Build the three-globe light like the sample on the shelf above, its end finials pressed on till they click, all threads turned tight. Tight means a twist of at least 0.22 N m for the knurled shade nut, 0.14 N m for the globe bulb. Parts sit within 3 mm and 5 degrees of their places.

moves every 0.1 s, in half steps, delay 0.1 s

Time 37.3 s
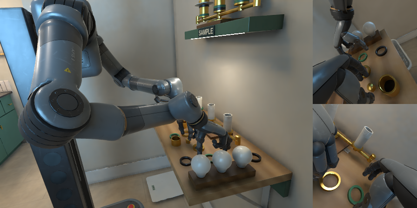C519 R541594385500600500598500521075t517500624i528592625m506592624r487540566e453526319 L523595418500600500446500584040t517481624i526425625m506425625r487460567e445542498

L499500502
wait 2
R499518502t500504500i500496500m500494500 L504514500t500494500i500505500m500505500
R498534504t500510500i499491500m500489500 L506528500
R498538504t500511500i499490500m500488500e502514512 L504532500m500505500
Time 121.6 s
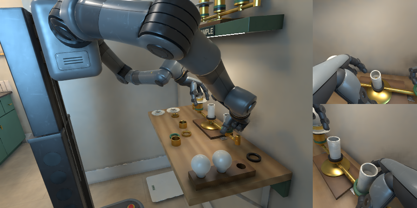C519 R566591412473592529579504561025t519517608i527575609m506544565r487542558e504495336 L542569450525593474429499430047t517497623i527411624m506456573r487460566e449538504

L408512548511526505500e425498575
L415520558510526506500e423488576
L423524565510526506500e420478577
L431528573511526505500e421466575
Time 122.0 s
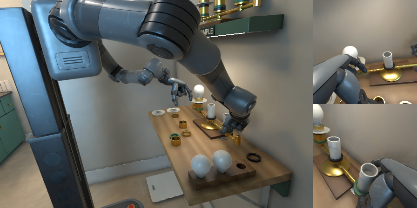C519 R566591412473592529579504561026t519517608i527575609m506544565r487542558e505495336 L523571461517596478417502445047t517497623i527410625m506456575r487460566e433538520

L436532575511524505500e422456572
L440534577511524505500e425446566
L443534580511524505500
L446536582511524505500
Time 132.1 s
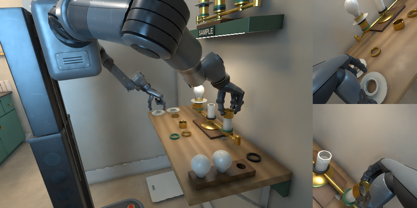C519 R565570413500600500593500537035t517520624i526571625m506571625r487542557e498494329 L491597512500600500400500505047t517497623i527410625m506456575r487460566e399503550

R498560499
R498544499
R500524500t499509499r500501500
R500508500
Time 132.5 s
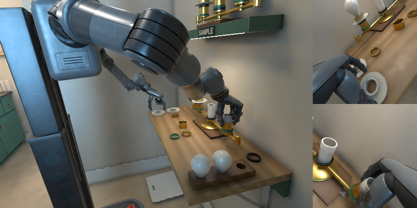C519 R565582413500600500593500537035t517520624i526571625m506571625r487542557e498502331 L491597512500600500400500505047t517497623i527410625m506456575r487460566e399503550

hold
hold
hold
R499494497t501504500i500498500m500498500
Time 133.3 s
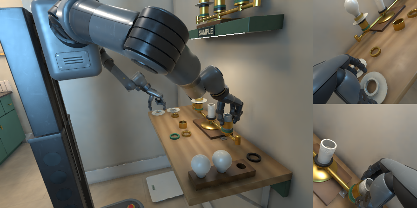C519 R565576412500600500593499537037t516518624i526572625m506572625r486543557e498496329 L491597512500600500400500505047t517497623i527410625m506456575r487460566e399503550

R454426490t500495500i501505500m500506500r500499502
R434446486t501492500i501510500m500510500r500498506
R425472482r500497507
R433488483r500498506
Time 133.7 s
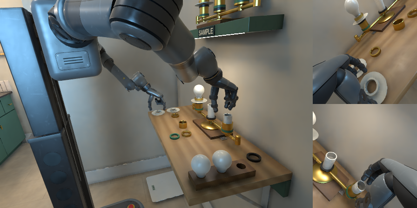C519 R554562410501600501593499537050t516513624i526579625m506580625r487541560e492487321 L491597512500600500400500505047t517497623i527410625m506456575r487460566e399503550

R450496490r500500504
R474500496r500500503
hold
R500502500
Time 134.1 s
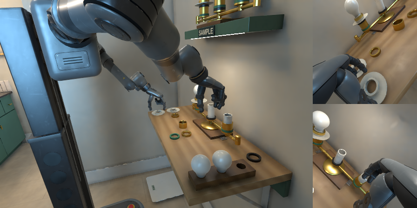C519 R545561408501600500593499537056t517510624i527583625m506583625r487540565e489485319 L491597512500600500400500505047t517497623i527410625m506456575r487460566e399503550

hold
hold
Rt500498500i500504500m500495498
Rt500491501i501511501m500482489
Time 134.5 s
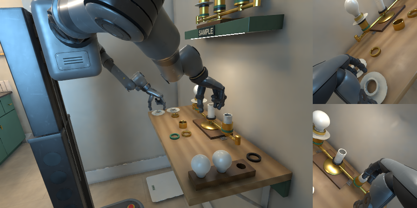C519 R545561408500600500593499537056t517510624i527583625m506583625r487540566e489485319 L491597512500600500400500505047t517497623i527410625m506456575r487460566e399503550

Rt500483500i502518500m500468473
Rt501480498i502518498m500467461
Rt500486497m500479463
Rt500493498m500492477
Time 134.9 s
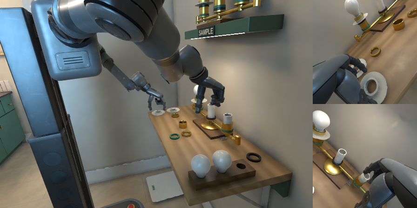C519 R545561408500600500593500537068t517490623i529603624m506545586r487540566e489485319 L491597512500600500400500505047t517497623i527410625m506456575r487460566e399503550

Ri500502500
Rm500500496
hold
R501500498502502501500t500503501i499492502
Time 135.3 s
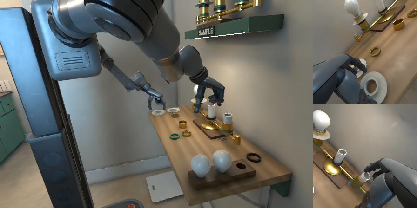C519 R545561408500600500593499537071t517487622i529606624m506544575r487540566e489485319 L491597512500600500400500505047t517497623i527410625m506456575r487460566e399503550

R511496489506514500500t500508502i499488502
R524498478513526501500t500511502i499488501
R539518464514532502500t500510501i499491499
R546538456517532501500t500505500i500498499
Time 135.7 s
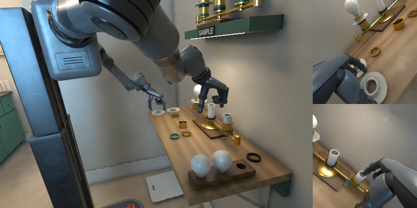C519 R550563404500600508598498521053t517498624i528592625m506544575r487540566e487485318 L491597512500600500400500505047t517497623i527410625m506456575r487460566e399503550

R550552454517532501500t500503500i500498499e496522500
R552560454515532500500t500503500
R551562456515532500500t500501500i500497500
R548564457515532500500t500504500i500494500m500500498r500500499
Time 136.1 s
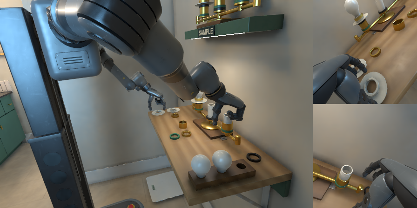C519 R561575394503598520600497497049t517501624i527589624m506544575r487540566e486492318 L491597512500600500400500505047t517497623i527410625m506456575r487460566e399503550

R546564456515532500500t500501500i500500499m500500501r500500501
R546564458515532500500i500499500m500500501r500500501
R542560461515532500500t500504500i500497500m500500499r500500499
R535554467515532500500t499500500i500500501m500500499r500501500e498542516
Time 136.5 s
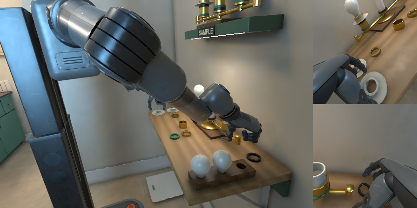C519 R570587386508595530597500475047t517502624i527587624m506544575r487540567e486501320 L491597512500600500400500505047t517497623i527410625m506456575r487460566e399503550

R529542473515532500500t500504500i500497500r500500499e498538516
R521530481514528502500t500499499i500504500m500500501r500500501
R509516489508516501500
hold
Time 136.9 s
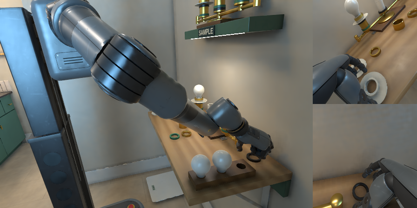C519 R576596381514591538589505455044t517505624i527587624m506544574r487540566e485509323 L491597512500600500400500505047t517497623i527410625m506456575r487460566e399503550

hold
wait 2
R500502500i500500499
R503518503t500504495i500496493
R505534504t500504493i500495493
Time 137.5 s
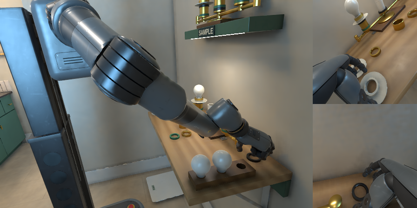C519 R576596381515591538589504455046t517503623i527589624m506544575r487540567e485510324 L491597512500600500400500505047t517497623i527410625m506456575r487460566e399503550

R503536503t500504493i500496493
R502530501t500504493i500496493
R500522500t500505493i500496493
R499520497t500506494i500495494
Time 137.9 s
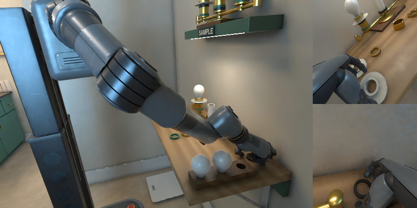C519 R577603381515591538589505455037t518509614i527581614m506544575r487540567e485516327 L491597512500600500400500505047t517497623i527410625m506456575r487460566e399503550

R501516498t499506495i500495496
R502514496t499505497i500495498
Rt499505499i500496500
Rt499505500i500495500
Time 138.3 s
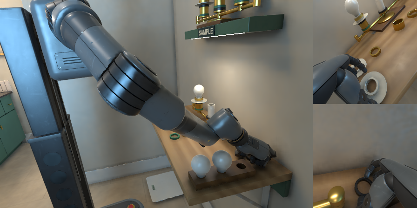C519 R577605382515591538589504455028t519516608i527576608m506544575r487540567e485517328 L491597512500600500400500505047t517497623i527410625m506456575r487460566e399503550

Rt499502500i500499500
R497506497t499504500i500497499m500500497r500500497
R499500497
R499488497i500496499m500500497r500500497
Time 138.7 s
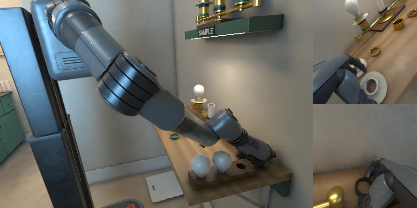C519 R577605382515591538589504455026t518517607i527575609m506544573r487540565e485517328 L491597512500600500400500505047t517497623i527410625m506456575r487460566e399503550

R499472497m500500497r500500497
R500458500e505468483
R498440499500496500500t501504499i500496499m500500497r500500497e507454477
R494426504500490500500e503444471
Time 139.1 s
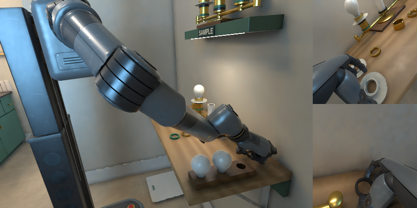C519 R577600381515591538589504454026t517517608i527575609m506544570r487540562e485513325 L491597512500600500400500505047t517497623i527410625m506456575r487460566e399503550

R480422522500480500500m500500497r500500497e500438470
R462424538500470500500e497436471
R452432552500466500500e497442477
R449442559500466500500m500501498r500501499
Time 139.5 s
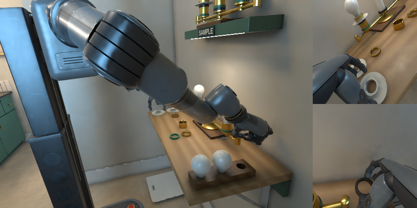C519 R572583386510591539595504468025t517518608i527575609m506544567r487540559e485500319 L491597512500600500400500505047t517497623i527410625m506456575r487460566e399503550

R451448566502466501500
R457454571501466503500
R476466572499464502500
R498480568500464500500
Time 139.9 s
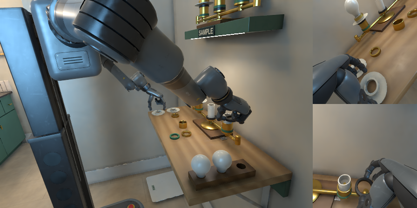C519 R562571400499591540600504493026t517518608i527575609m506545565r487541558e485492317 L491597512500600500400500505047t517497623i527410625m506456575r487460566e399503550

R519496549500466500500
R530504528500468500500
R521504511502480501500
hold
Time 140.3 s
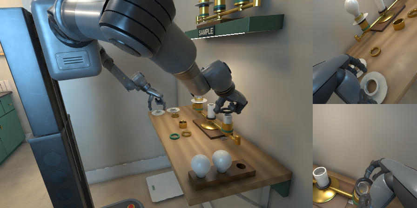C519 R565569412488592538598504521026t517518608i527575609m506545565r487541558e494491323 L491597512500600500400500505047t517497623i527410625m506456575r487460566e399503550

hold
hold
hold
Rt502504499r500501500
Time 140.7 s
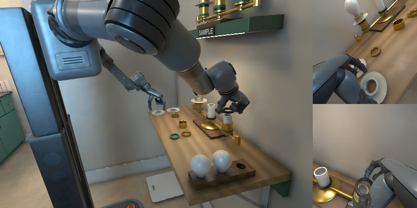C519 R565569412487591539597504522026t517518608i527575609m506545565r487541558e494491323 L491597512500600500400500505047t517497623i527410625m506456575r487460566e399503550

R502506501
R501516503
R500522504
R501522503
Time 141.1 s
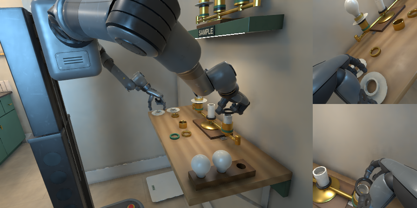C519 R565571412487591539597504522026t518518608i527575609m506545565r487542558e494492324 L491597512500600500400500505047t517497623i527410625m506456575r487460566e399503550

R500528500
R500540500
R500542500e502524510
R500528500
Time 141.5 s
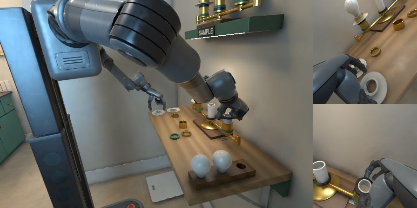C519 R565578412487591539597504522026t519518607i527575609m506545565r487542558e494497325 L491597512500600500400500505047t517497623i527410625m506456575r487460566e399503550

R500512500
hold
hold
hold
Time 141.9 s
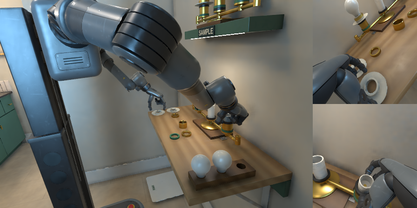C519 R565582412487591539597504522026t519518607i527575609m506545565r487542558e494499326 L491597512500600500400500505047t517497623i527410625m506456575r487460566e399503550

R500496500t501503500i500497500
R500490500t500501500i500499500
R500474500498498499500t500499500i500501500
R498458495496496498500
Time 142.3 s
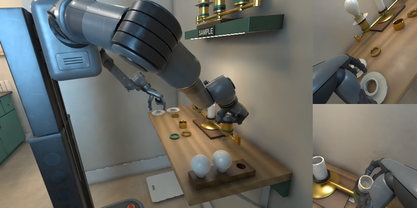C519 R565579412487592538597504523027t518517608i527576609m506545565r487542558e494497326 L491597512500600500400500505047t517497623i527410625m506456575r487460566e399503550

R488448471492492494500t500498500i500502500
R477448447488490493500t500497501i500502501m500500501
R468456430488488493500t499493507i500508508m500499505r500499504
R467466423487488495500m500500506r500499505
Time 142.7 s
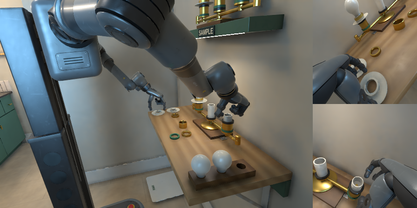C519 R562569404490594531596501528030t518515608i527578610m506545566r487542558e491488321 L491597512500600500400500505047t517497623i527410625m506456575r487460566e399503550

R467474419487488495500m500500506r500499506
R465476418487488495500t499497503m500500505r500499505
R465480418487488495500
R463482417488488493500t500499501m500499502
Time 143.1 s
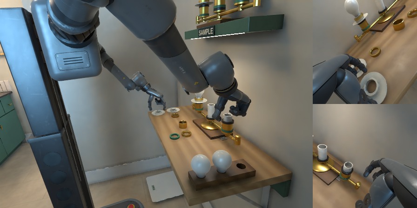C519 R553563383492598519593500537039t517508616i527584617m506544574r487540566e478469313 L491597512500600500400500505047t517497623i527410625m506456575r487460566e399503550

R463486417488486493500r500500501
R463490417487486495500m500500501
R467494423487488495500
R470500431488488493500
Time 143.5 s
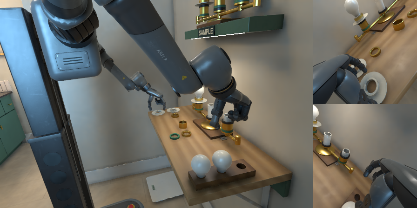C519 R546561367496599510589499546039t517508616i527584617m506544575r487540567e470460311 L491597512500600500400500505047t517497623i527410625m506456575r487460566e399503550

R477508447488488493500
R480516464487490495500
R489512480493494497500
R496506494
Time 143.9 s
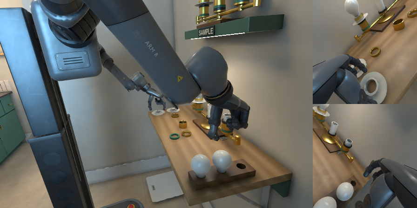C519 R541562356500600500585500553039t517508616i527584617m506544575r487540567e463456311 L491597512500600500400500505047t517497623i527410625m506456575r487460566e399503550

hold
hold
hold
Rt500498502i500503503m500500504
Rt500492506i501510507m500505522
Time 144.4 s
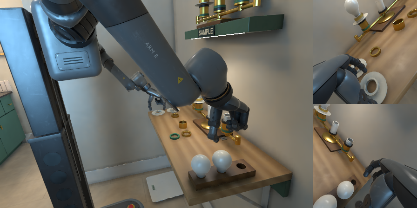C519 R541563356500600500585500553039t517508616i527585617m506544575r487540567e464456311 L491597512500600500400500505047t517497623i527410625m506456575r487460566e399503550

Rt500485507i501514507m500524541
Rt500483504i501514504m500555543
Rt500487501m500553528
Rt500493499i501507499m500541509
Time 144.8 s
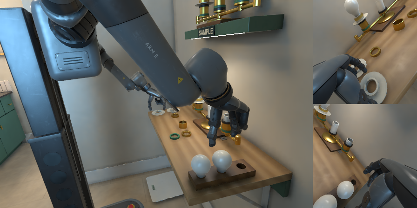C519 R541563356500600500585500553089t517490622i529602624m506589624r487540567e464456311 L491597512500600500400500505047t517497623i527410625m506456575r487460566e399503550

Rm500518500
hold
hold
hold
hold
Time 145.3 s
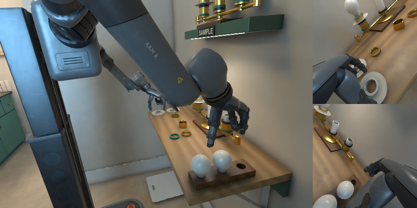C519 R541563356500600500585500553096t517487622i529607623m506607625r487540567e464456311 L491597512500600500400500505047t517497623i527410625m506456575r487460566e399503550

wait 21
L503512499t500498497i500504495
L503524497t500495493i500505493
L503526497i500504493
L501524498t500496493i500504493
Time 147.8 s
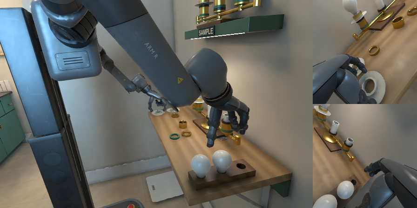C519 R541563356500600500585500553096t517487622i529607623m506607625r487540567e463456311 L492601511500600500400500505040t517492618i527416618m506456575r487460566e400507549

L500518500t500496493i500504493
L500514500t500495493i500505493
L499512502t500495494i500505495
L499508502t500495496i500505497
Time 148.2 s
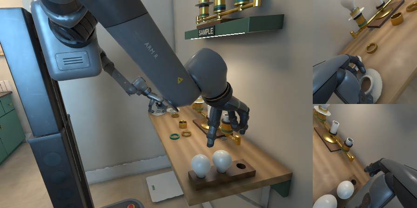C519 R541563356500600500585500553096t517487622i529607623m506607625r487540567e463456311 L492605511500600500400500505032t518487609i527422610m506456575r487460566e400510548

L502506501t500495498i500505499
L502504501t500495499i500505500
L500504500t500495500i500505500
Lt499500500i500501500
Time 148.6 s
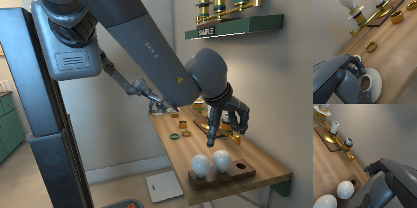C519 R541563356500600500585500553096t517487622i529607623m506607625r487540567e463456311 L492605511500600500400500505025t517482607i526426609m506456575r487460566e400510548

L498506499t500498500i500502500m500500499
L498504499t501496500i500504499m500500497r500500497
L497500501t501494499i500505498
L500492500m500500497r500500497
L500476500t500494499i499507498m500500497r500500497
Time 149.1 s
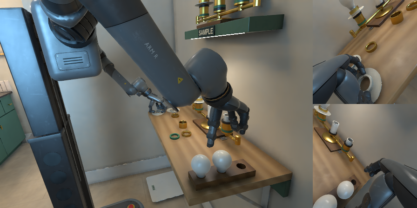C519 R541563356500600500585500553096t517487622i529607623m506607625r487540567e464456311 L492605511500600500400500505024t517482607i526427608m506456572r487460564e400510548

L502460496t501496499i500504499m500500497r500500497
L511450479502504501500t501497500i500503500m500500497
L525446456502506501500m500500497r500499498
L538450436499504502500e546500504
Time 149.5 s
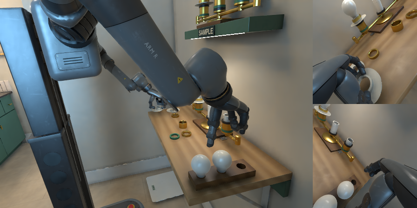C519 R541562356500600500585500553096t517487622i529607623m506607625r487540567e464456311 L494595507500600500400500507023t517481608i526427609m506456568r487459560e402505550

L547456420499506502500
L553460416501506503500
L553464416501506503500t500497499
L551466415502506501500t500496499i500503499
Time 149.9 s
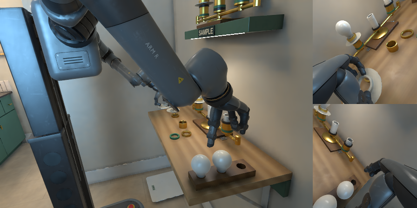C519 R541563356500600500585500553096t517487622i529607623m506607624r487540567e464456311 L504587490498600500401498510023t517481608i526428609m506456567r487459560e412509549

L551468415502506501500e579532472
L553470414500506500500i500504499e584528466
L555472415500506500500e584524459
L555472415501506503500t501496499
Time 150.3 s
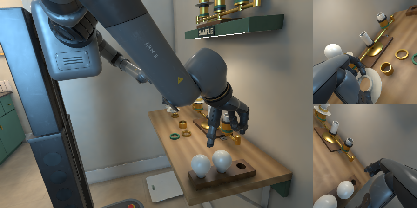C519 R541563356500600500585500553096t517487622i529607623m506607625r487540567e464456311 L515580471497600501401497515023t517481608i526428609m506456567r487459560e430517542

L557472415501506503500t501495499m500499499r500499499
L557474415500506500500i499505499m500499498r500499498
L557474415500506500500t501494498
L559476416500506500500t501493498i499506498m500500498r500499498e575496434
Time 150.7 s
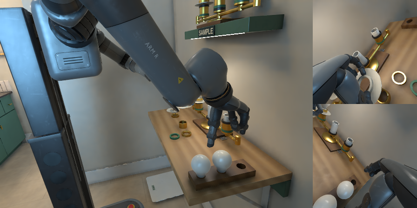C519 R541563356500600500585500553096t517487622i529607623m506607624r487540567e464456311 L529574450495600501402495520023t517481608i526428609m506455565r487458558e452521526

L561478417500506500500e572490430
L564478420500506500500e568486426
L565480421500504500500t502493498m500500499e561482421
L569480423500504500500e557478415
